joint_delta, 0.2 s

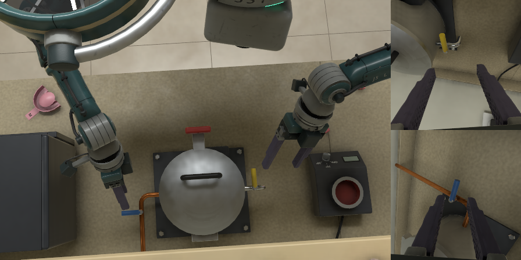R joints 20 47 -39 88 36 -48 -70, 422 -280 127, 54 5 -84, -83 -17 -54, 34. L joints 49 41 -81 117 26 -65 86, 371 75 197, 52 -24 -82, 0 96 -28, 62. Torso joints 797. Camera 437 -118 1083, -17 1 -99, 6 100 0

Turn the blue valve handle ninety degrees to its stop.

R516409507349463592526500 L500500500500500501500500
